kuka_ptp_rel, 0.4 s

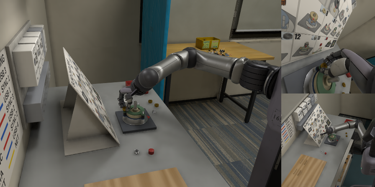R joints 95 82 83 105 -133 -100 103, 444 -462 77, 2 -12 -99, 12 -99 12, 16, tips 12 25 105, 19 53 106, 5 52 105, -8 35 47. Torso joints 656. Base. Camera 872 263 546, -51 -74 -43, -83 56 4

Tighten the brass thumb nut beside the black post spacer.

PTP_REL {A1 0.30, A2 14.90, A3 0.77, A4 5.49, A5 5.61, A6 31.92, A7 -38.59}
GRIP(26.7)
SET_thumb({thumb_x 0.0, thumb_y -4.9, thumb_z 0.3})
SET_index({index_x 0.0, index_y 4.1, index_z 0.0})
SET_middle({middle_x 0.0, middle_y 4.4, middle_z 0.1})
SET_ring({ring_x 0.0, ring_y -1.5, ring_z 5.2})
SET_torso({t1 3.9})
